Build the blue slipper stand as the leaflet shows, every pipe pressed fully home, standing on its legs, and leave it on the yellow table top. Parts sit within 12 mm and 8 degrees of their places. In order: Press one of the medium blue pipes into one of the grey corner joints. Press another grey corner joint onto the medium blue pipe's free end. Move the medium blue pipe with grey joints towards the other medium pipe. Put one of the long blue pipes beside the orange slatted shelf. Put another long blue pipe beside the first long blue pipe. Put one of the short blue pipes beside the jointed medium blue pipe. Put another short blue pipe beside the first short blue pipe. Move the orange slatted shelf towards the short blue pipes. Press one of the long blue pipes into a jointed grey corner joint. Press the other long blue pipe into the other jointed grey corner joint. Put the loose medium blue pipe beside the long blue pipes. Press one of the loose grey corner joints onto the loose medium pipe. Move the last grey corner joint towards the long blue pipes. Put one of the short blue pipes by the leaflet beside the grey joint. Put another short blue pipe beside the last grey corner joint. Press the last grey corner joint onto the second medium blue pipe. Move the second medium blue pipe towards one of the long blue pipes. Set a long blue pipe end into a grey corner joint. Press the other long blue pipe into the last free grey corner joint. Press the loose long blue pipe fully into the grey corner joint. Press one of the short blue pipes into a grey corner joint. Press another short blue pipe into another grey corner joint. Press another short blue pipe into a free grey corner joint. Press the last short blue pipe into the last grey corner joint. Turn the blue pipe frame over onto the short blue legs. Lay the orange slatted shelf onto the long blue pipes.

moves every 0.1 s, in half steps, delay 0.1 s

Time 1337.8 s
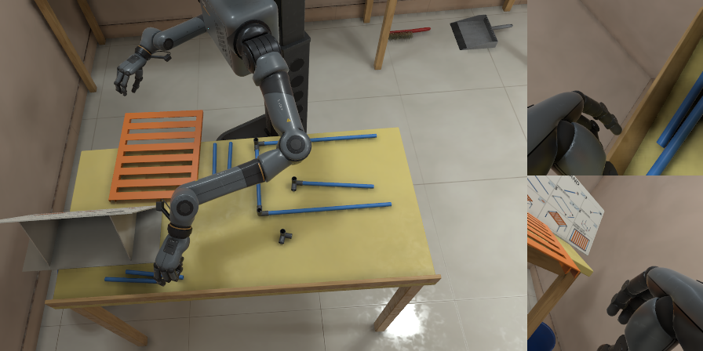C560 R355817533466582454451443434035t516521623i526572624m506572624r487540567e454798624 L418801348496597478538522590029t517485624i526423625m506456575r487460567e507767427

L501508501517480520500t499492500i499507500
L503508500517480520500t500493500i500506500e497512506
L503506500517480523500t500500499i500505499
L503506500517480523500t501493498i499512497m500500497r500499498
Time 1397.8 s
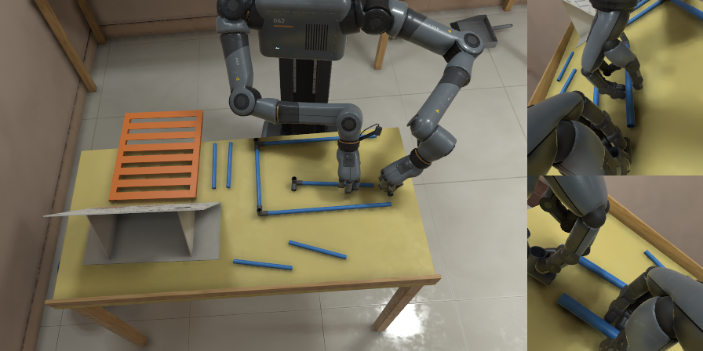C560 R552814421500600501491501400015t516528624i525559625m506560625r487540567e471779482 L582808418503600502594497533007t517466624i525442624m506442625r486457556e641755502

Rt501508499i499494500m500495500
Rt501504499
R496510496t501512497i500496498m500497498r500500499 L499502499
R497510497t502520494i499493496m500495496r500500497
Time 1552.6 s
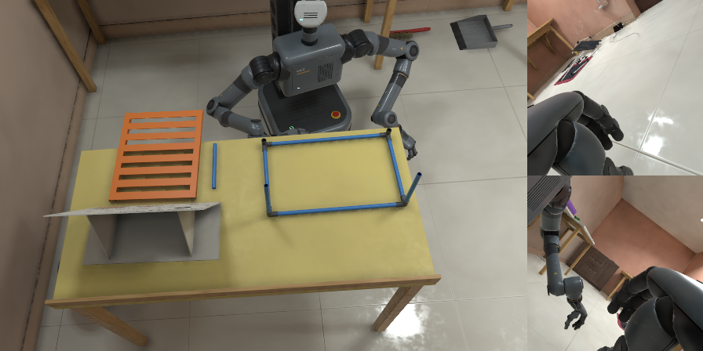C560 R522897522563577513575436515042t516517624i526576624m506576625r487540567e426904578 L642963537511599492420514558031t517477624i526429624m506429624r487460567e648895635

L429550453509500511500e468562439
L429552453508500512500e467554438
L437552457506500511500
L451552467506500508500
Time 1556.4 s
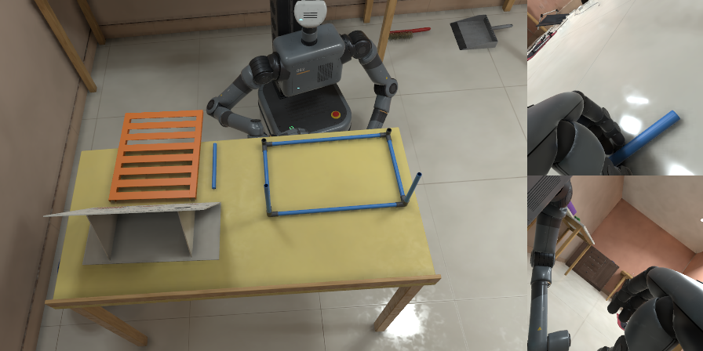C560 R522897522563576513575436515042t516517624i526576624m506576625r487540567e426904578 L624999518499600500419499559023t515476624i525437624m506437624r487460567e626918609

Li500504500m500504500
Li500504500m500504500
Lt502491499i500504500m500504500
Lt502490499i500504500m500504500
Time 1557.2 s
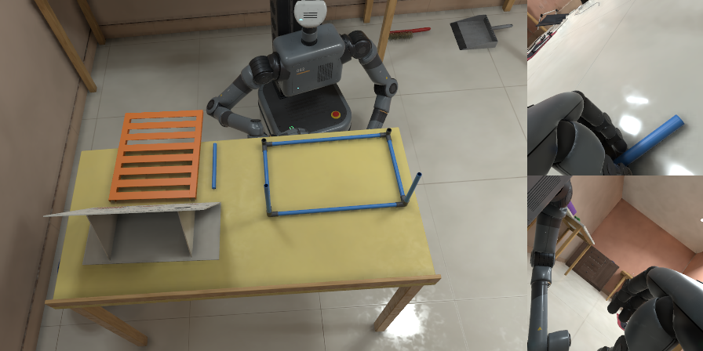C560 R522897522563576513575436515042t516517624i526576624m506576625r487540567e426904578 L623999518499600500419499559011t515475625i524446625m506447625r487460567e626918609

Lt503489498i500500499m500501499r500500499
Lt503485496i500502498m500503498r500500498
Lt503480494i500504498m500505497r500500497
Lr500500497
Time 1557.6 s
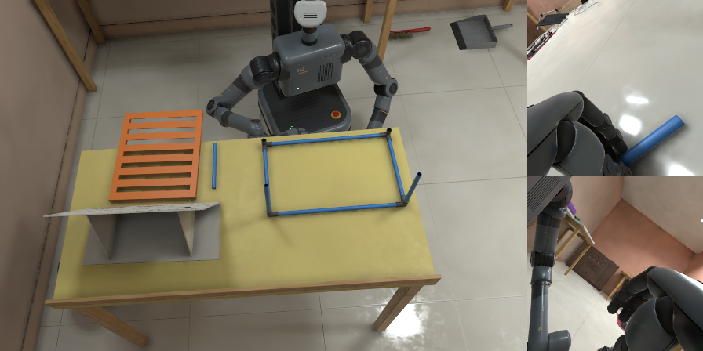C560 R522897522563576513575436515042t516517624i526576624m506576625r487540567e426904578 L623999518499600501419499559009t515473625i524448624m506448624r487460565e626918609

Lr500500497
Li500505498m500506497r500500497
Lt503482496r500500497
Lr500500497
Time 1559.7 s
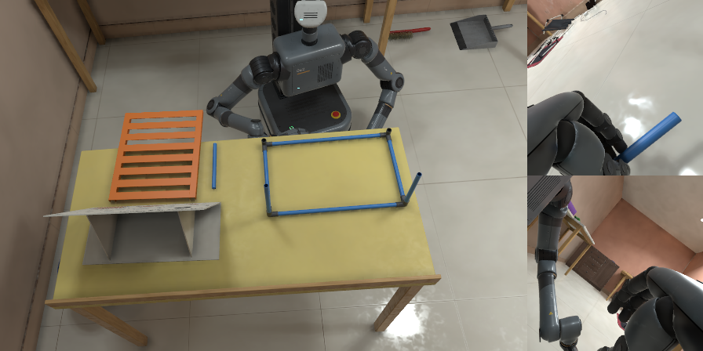C560 R522897522563577513575436515042t516517624i526576624m506576625r487540567e426904578 L624992518500600500419500559007t515471624i524446624m506447625r486457556e634913613

hold
hold
L497502500
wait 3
L500490500500504500500
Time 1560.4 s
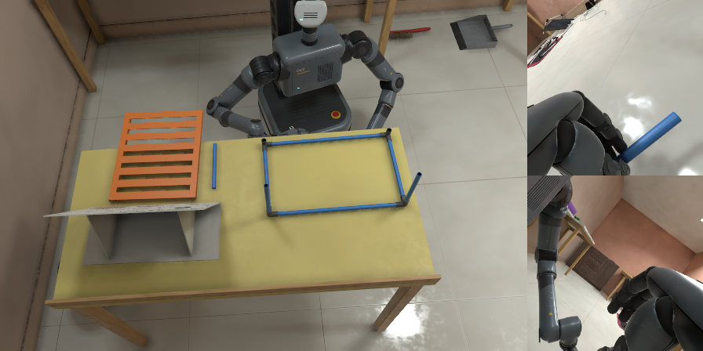C560 R522897522563577513575436515042t516517624i526576624m506576625r487540567e426904578 L624993518500600500419500559007t515471624i524446624m506447625r486457556e633913613

L496480499500508500500
L491464498500516500500
L487448496499524501500
L484432497500530500500
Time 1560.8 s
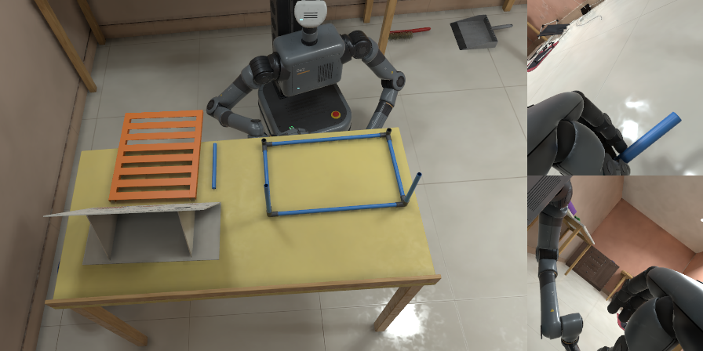C560 R522897522563577513575436515042t516517624i526576624m506576625r487540567e426904578 L623987518500600500425500566007t515471624i524446624m506447625r486457556e637910615

L481424497500532500500e542458510
L481420497500534500500
L483422495501536501500
L483422495501536501500t501486496m500508496
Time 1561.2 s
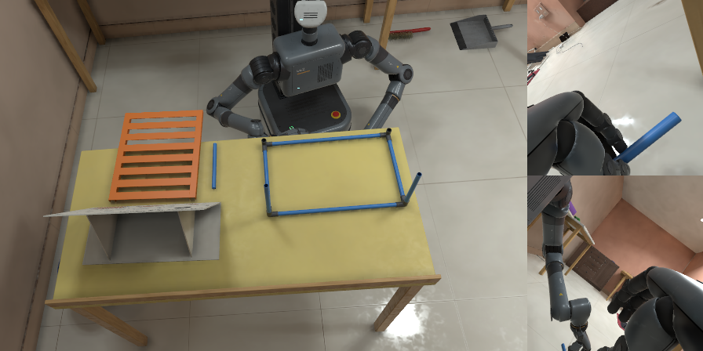C560 R522897522563576513575436515042t516517624i526576624m506576625r487540567e426904578 L619971517500600500443500582007t515471624i524446624m506447625r486457556e646901617

L481422497500534500500
L480420495500534500500
L481420494501536501500e534440498
L481420494501536501500e531438495
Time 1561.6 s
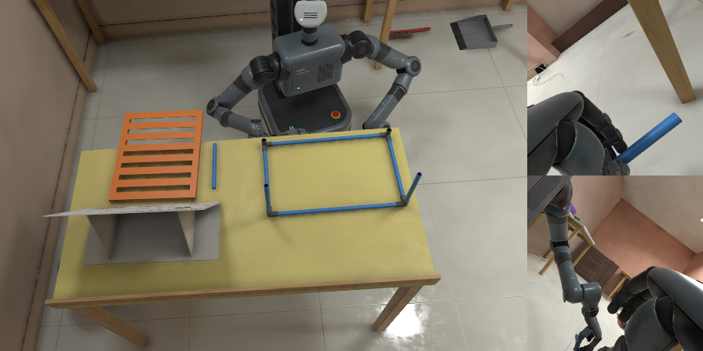C560 R522897522563576513575436515042t516517624i526576624m506576625r487540567e426904578 L614954517500600500467500594007t515471624i524447624m506447625r486457556e652890618

L483420495500534500500e527438497
L481420497500534500500
L481420497501534501500
L481420494500534503500
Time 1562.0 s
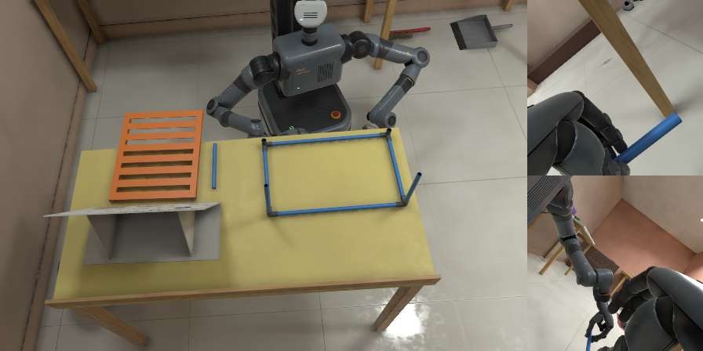C560 R522897522563577513575436515042t516517624i526576624m506576625r487540567e426904578 L610936516501600500493500600007t515471624i524447624m506447625r486457556e657877617

L481422494499536501500
L481420497500536500500
L481420497500534500500
L483428495501530501500
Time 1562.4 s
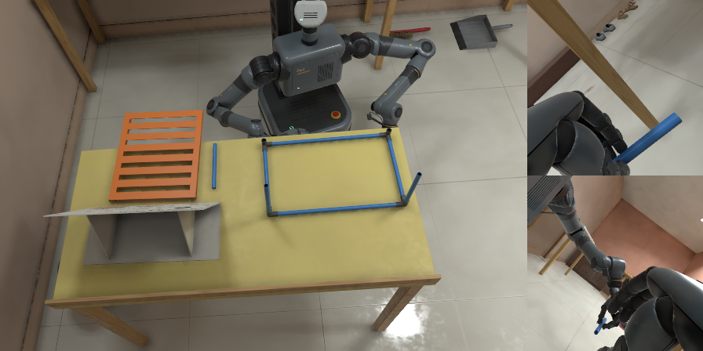C560 R522897522563577513575436515042t516517624i526576624m506576625r487540567e426904578 L606919515500600500519500598007t515471624i524447624m506447625r486457556e660865616

L486440495501526501500
L491456498500518500500
L494474500500512500500
L496488499
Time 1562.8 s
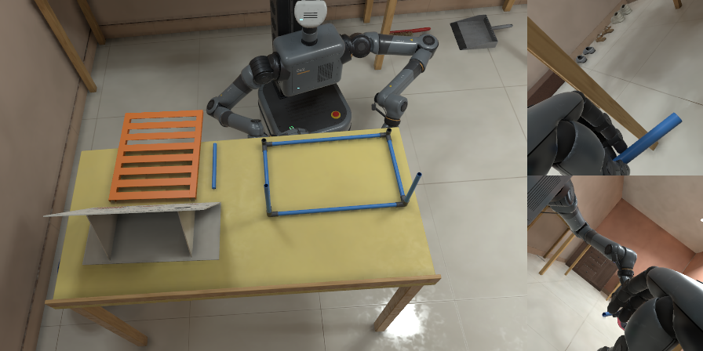C560 R522897522563577513575436515042t516517624i526576624m506576625r487540567e426904578 L603908514500600500536500593007t515471624i524447624m506447625r486457556e660860614

hold
L500500500
hold
hold
R500496500 L500496500
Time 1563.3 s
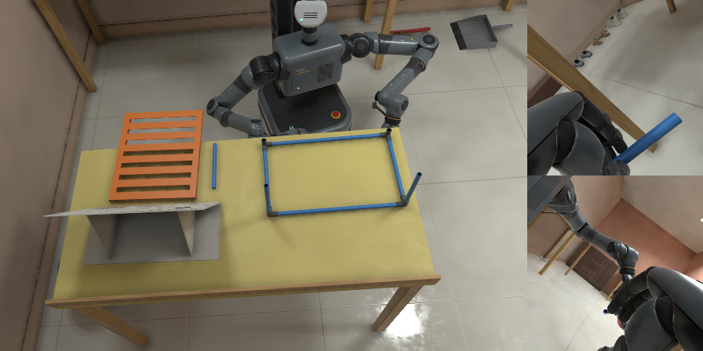C560 R522897522563577513575436515042t516517624i526576624m506576625r487540567e426904578 L603907514500600500537500593007t515471624i524447624m506447625r486457556e660860614

R500490500e500492500 L500490500e500486500
R500484500e500484500 L500484500e500478500
R500478500e500476500 L500478500e500474500
R500472500e499470501 L500472500e500472500
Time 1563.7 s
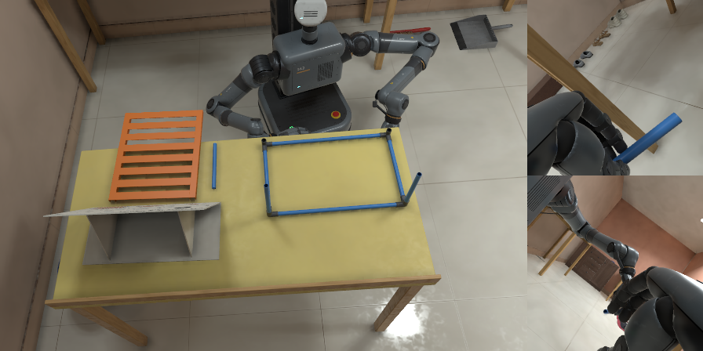C560 R522894522563577513575436515042t516517624i526576624m506576625r487540567e426901577 L603904514500600500537500593007t515471624i524447624m506447625r486457556e660856614

R500464500e500464500 L500464500e500466500
R500460500e500460500 L500458500e500460500
R500454500e500458500 L500454500e500456500
R500448500e500456497 L500448500e500454500
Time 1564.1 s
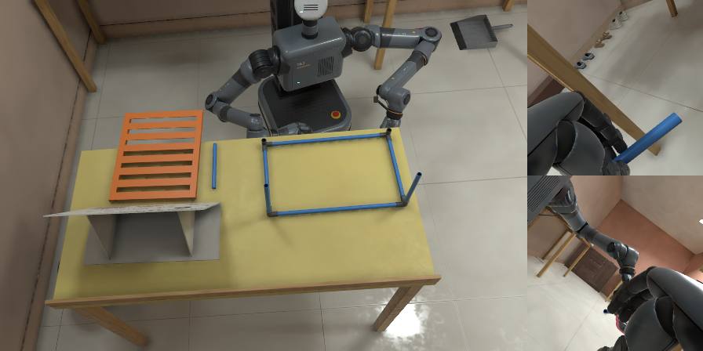C560 R522885522563577513575436515042t516517624i526576624m506576625r487540567e426893577 L603895514500600500537500593007t515471624i524447624m506447625r486457556e660847614

R501448501e500456497 L500448500e500454500
R501454501e500456500 L500454500e500454500
R500456500e500456500 L501456501e500454500
R500456500e500458500 L501458501e500456500
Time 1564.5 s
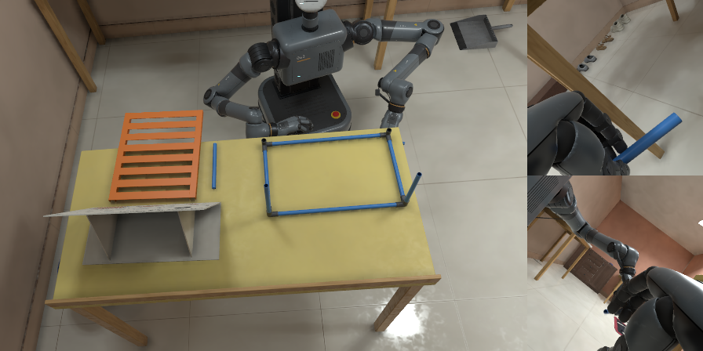C560 R522875522563577513575436515042t516517624i526576624m506576625r487540567e426883577 L603884514500600500537500593007t515471624i524447624m506447625r486457556e660837614

R499458501e500458500 L500458500e500458500
R500462500e500460503 L500462500e500460500
R500460500e500458500 L500460500e500460500
R500456500e500458500 L500456500e500458500
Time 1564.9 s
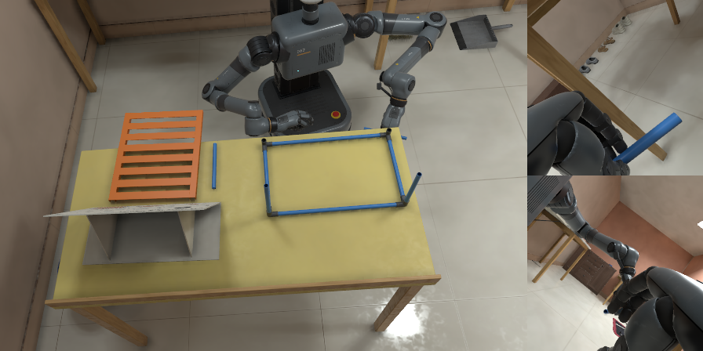C560 R522866522563577513575436515042t516517624i526576624m506576625r487540567e426874577 L603875514500600500537500593007t515471624i524447624m506447625r486457556e660828614

R500458500e500458500 L500458500e500458500
R500458500e500458500 L500456500e500458500
R500460500e500458500 L500460500i499508497m500509495e500460500
R500460500e500458500 L500460500e500458500
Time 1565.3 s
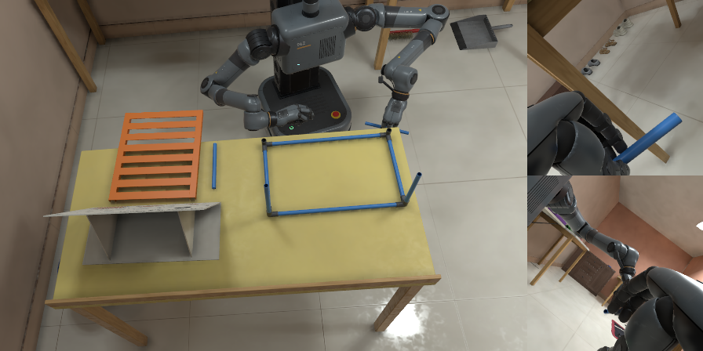C560 R522856522563577513575436515042t516517624i526576624m506576625r487540567e426865577 L603866514500600500537500593007t515471624i524447624m506447625r486457556e660819614

R500456500e500458500 L500458500e500458500
R500456500e500458500 L500456500e500458500
R500458500e500458500 L500458500e500458500
R500462500e500460503 L500462500e500460500
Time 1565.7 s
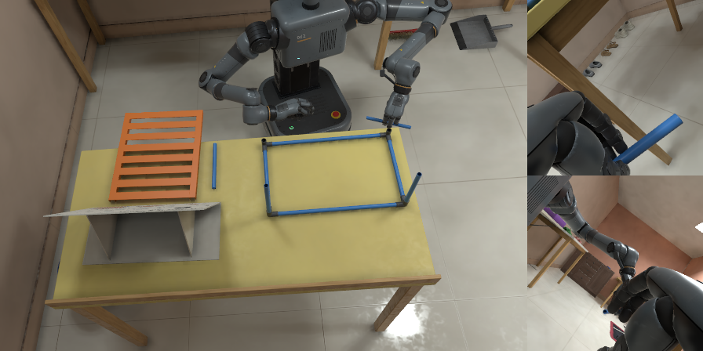C560 R522847522563577513575436515042t516517624i526576624m506576625r487540567e426856577 L603857514500600500537500593007t515471624i524447624m506448624r486457556e660810614

R500458500e500458500 L500458500e500458500
R500458500e500458500 L499456501e500456500
R500456500e500458500 L500454500e500456500
R499458501e500458500 L500458500e500458500
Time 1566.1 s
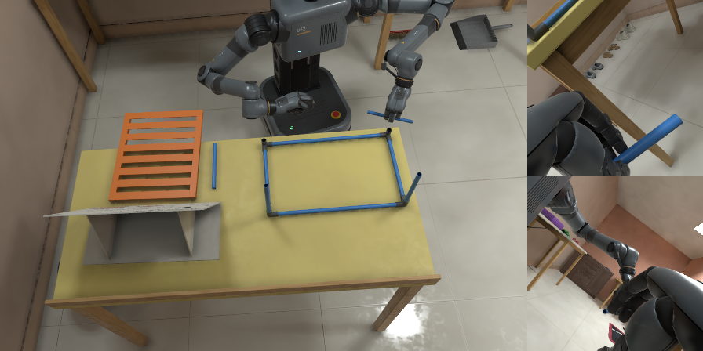C560 R522838522563577513575436515042t516517624i526576624m506576625r487540567e426846577 L603847514500600500537500593007t515471624i524447624m506448624r486457556e660801614

R500458500e500458500 L500460500e500460500
R500458500e500458500 L500460500e500460500
R500456500e500458500 L500456500e500458500
R500460500e500458500 L500458500e500458500
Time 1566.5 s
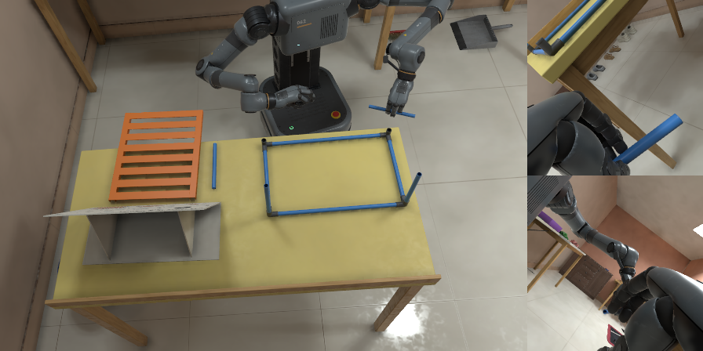C560 R522829522563577513575436515042t516517624i526576624m506576625r487540567e426837577 L603838514500600500537500593007t515471624i524447624m506448624r486457556e660792614

R500460500e500460500 L500460500e500458500
R500460500e500460500 L500460500e500458500
R500458500e500460500 L500458500e500460500
R500460500e500460500 L500458500e500460500
